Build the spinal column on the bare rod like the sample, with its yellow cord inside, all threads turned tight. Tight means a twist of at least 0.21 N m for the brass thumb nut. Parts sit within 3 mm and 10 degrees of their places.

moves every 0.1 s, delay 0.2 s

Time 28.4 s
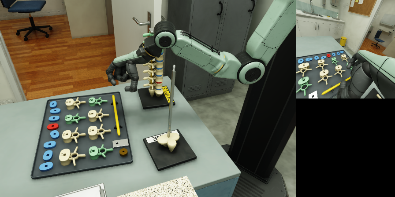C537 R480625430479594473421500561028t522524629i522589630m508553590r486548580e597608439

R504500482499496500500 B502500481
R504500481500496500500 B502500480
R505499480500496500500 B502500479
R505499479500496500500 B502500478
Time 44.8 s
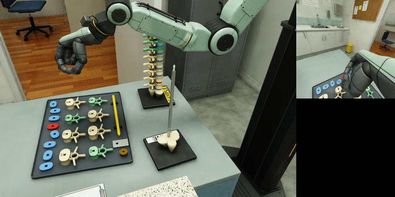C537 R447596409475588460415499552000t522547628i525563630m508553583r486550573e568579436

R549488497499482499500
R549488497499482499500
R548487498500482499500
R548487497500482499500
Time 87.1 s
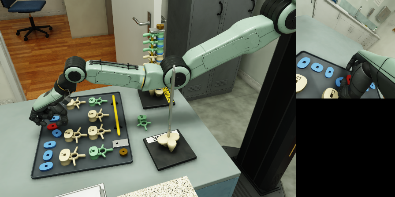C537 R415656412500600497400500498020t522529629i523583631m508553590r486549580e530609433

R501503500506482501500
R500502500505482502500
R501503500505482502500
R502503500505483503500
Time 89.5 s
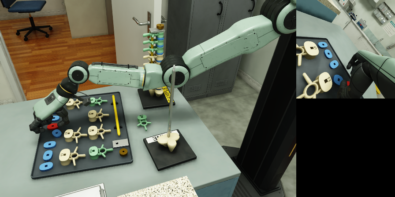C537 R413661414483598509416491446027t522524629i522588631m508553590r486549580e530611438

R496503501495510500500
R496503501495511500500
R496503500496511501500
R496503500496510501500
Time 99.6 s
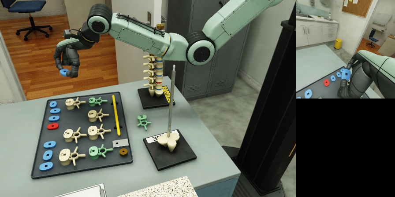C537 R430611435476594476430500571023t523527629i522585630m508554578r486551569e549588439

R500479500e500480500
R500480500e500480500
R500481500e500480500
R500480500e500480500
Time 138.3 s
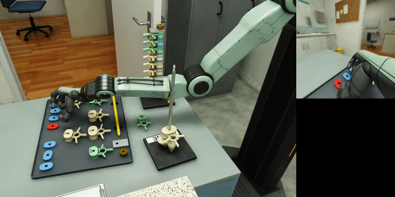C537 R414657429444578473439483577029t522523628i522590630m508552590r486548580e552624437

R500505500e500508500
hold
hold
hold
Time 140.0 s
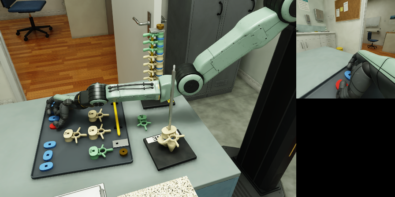C537 R407666432444578473439483577029t525523628i522590630m508552590r486548580e545620438

R509495505t496499500
R505487502500502499500t496499500
R506488498499507498500t499499500
R510495495497511498500t501500500
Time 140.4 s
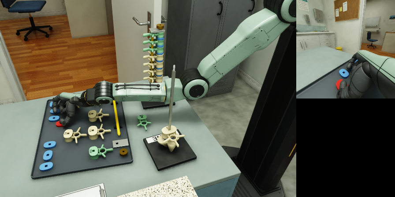C537 R412666435444579473439483577029t522523629i522590630m508552590r486548580e550626439

R512499493496513498500
R512499493496513497500
R511499493496513497500
R511499494496513496500
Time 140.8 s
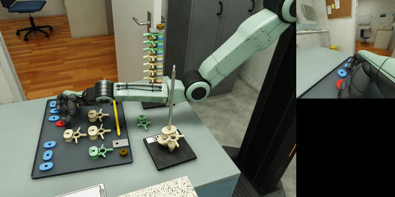C537 R416662433443579479453489587029t521523629i522590630m508552590r486548580e551627435

R511499494497513496500
R511500494497513497500
R509500495497510497500
R506499497498507498500
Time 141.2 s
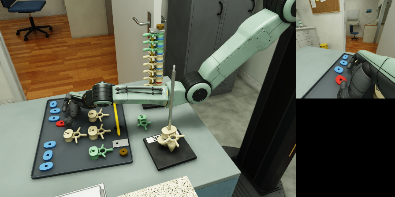C537 R421662431443581486471496596029t521523629i522590630m508552590r486548580e550624430

R503500498499504499500
R501501499
hold
hold
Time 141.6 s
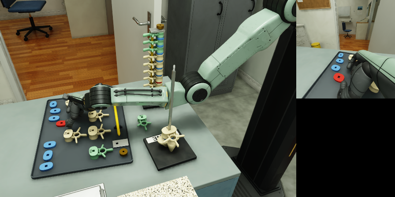C537 R424662430443582489480500598029t521523629i522590630m508552590r486548580e549623429

R492503498500503499500t501503500i500497500
R484505497500507499500t501504500i500495500
R483506496500507500500
R488509497500505500500t500504500i500496500
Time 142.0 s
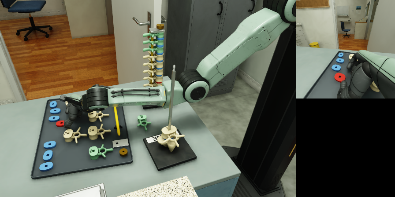C537 R421663429444582490483500599027t522524629i522588630m508552590r486548580e547621428

R491509498500504500500t500501499i500498499m500500499r500500499
R495510499500503500500t500498500i500499500m500501500r500501500
R498511500t500501500m500501500r500500501
R500508500t500501500i500498500m500500499r501500500
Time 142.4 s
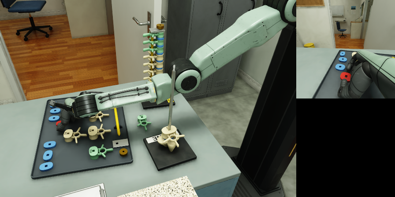C537 R416667428443582495491500600021t522528629i523584630m508552589r486548579e537607424

Rt501504499i501496499m500499497r500500497
Rt500501500i500501500m500499500r500500499
Ri500501500r500500501
Ri500500501
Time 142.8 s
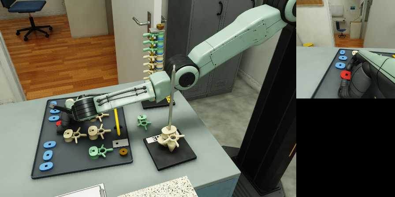C537 R416669428443582496492500600019t522529628i523582630m508552588r487548578e535604423

Rt500503500i500496500
Rt500505500i500495500
Ri500495500
Rt500503500i501495500
Rt500498500i500499500
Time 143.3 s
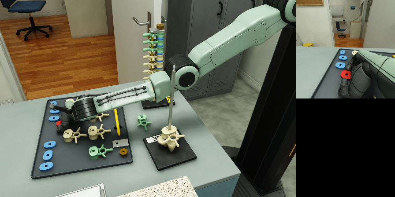C537 R416669428443582496492500600015t522531629i523580630m508552589r487548580e534603423

Rt500500499i500498499m500500499r500500498
Rt500502498m500500496r500500496
Rt500504499i500496499
R500499500m500500496r500500496
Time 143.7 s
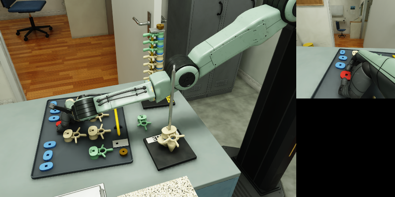C537 R416669428443582496492500600014t522532629i523578631m508552589r487548580e534603423

R500495500m500500496r500500497
R500490500m500500496r500500497
R500486500t500502499i500498499m500500497r500501497
R500484500m500501498
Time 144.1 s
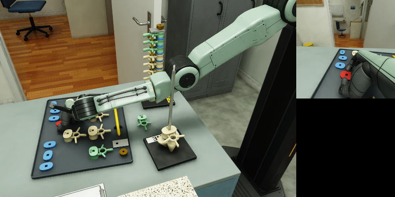C537 R416669428443582495492500600012t522533629i523577631m508552584r487548575e535605423

R500484500m500501500r500501500
R499488500t500501499
hold
hold
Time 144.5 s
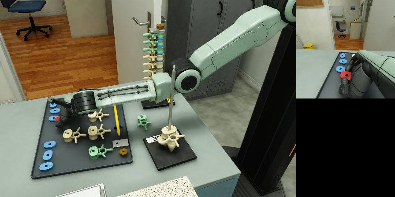C537 R416662428443582495492500600012t522534629i523578631m508553581r487549572e537607424

hold
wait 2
R500499501
hold
hold
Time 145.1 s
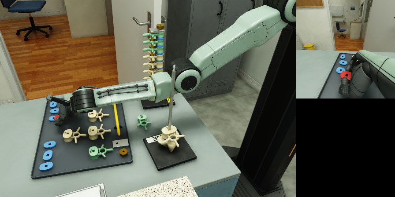C537 R416661428443582495492500600012t522534629i523578631m508553581r487550573e537607424

hold
R501498500
R501495500e500496500
R500491500e499489500
R500487500e499485500
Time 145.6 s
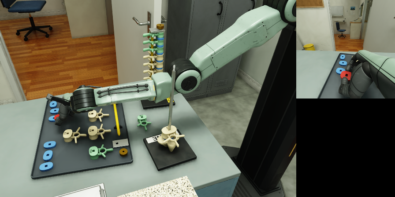C537 R416660429443582495492500600012t522534629i523578631m508553581r487550573e537608424

R500484500e500484500
R500481500e500481500
R500477500e500479500
R500474500e500479500
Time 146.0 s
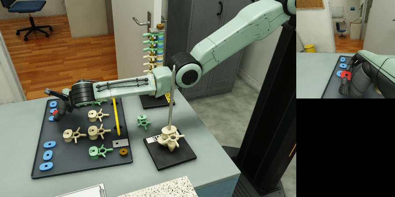C537 R416654429443582495492500600012t522534629i523578631m508553581r487550573e537602424

R500475500e500480500
R501479500e500480500
R500480500e500479500
R500479500e500479500
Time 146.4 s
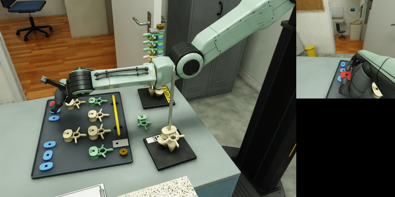C537 R416642429443582495492500600012t522534629i523578631m508553581r487550573e537593424

R500479500e500479500
R500479500e500479500
R500480500e500479500
R500480500e500479500
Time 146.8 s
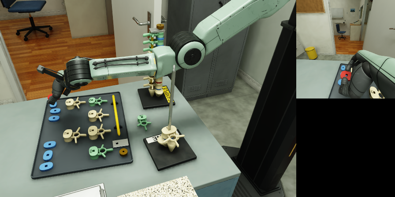C537 R416632429443582495492500600012t522534629i523578631m508553581r487550573e537581424

R500479500e500480500
R500479500e500480500
R501481500e500480500
R500480500e500479500
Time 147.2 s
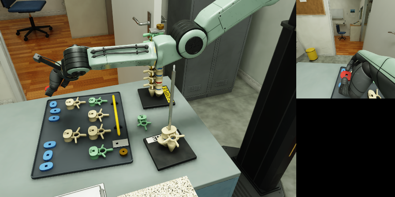C537 R416623429443582495492500600012t522534629i523578631m508553581r487550573e537572424

R500480500e500479500
R500479500e500479500
R500479500e500479500
R500479500e500479500
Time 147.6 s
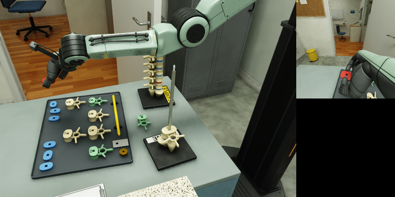C537 R416614428443582495492500600012t522534629i523578631m508553581r487550573e537562424

R500479500e500479500
R500480500e500480500
R500481500e500480500
R500480500e500480500
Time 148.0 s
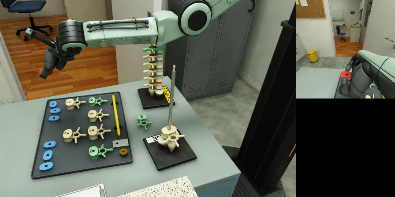C537 R416605428443582495492500600012t522534629i523578631m508553581r487550573e537555424

R500479500e500480500
R501480500e500480500
R501480500e500479500
R500480500e500478500
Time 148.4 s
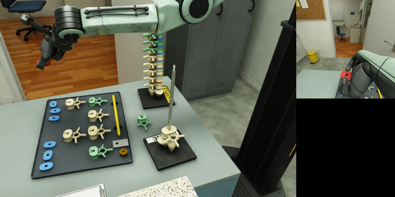C537 R416596428443582495492500600012t522534629i523578631m508553581r487550573e537546424

R500482500e499478500
R500485500e499479500
R500489500e499485500
R500493500e500493500
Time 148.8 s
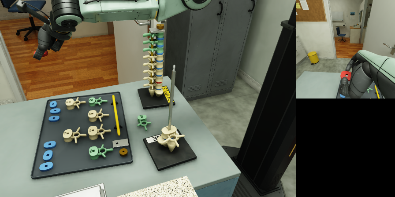C537 R416588428443582495492500600012t522534629i523578631m508553581r487550573e537537424

R500497500
hold
hold
hold
R510498498
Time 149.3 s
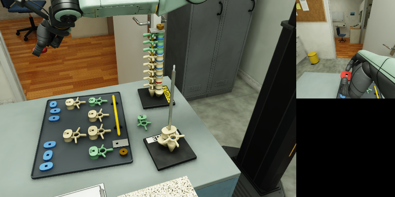C537 R416586428443582495492500600012t522534629i523578631m508553581r487550573e537532424

R520498495500499500500
R527499493500498500500
R532498492500497500500
R535499492500497500500t500501500i501496498
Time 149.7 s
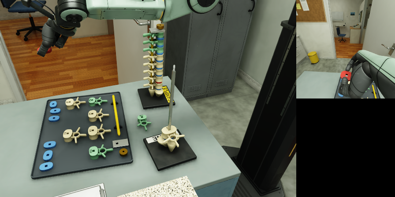C537 R421585427443582495491500600012t522534629i523578631m508553581r487550573e542539424

R538498492500497500500r500500499
R542497491500497500500t500502499i501495498m500500499
R547497490500497500500t500503498m500500498r500501498
R550495489500497500500m500500497r500501498
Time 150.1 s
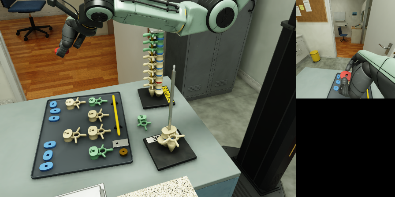C537 R438584423443582492486500599013t522533629i524577630m508553581r487550572e556554426

R552494488500497500500
R552493489500496500500r500500499
R552492490500496499500
R552491490500496499500
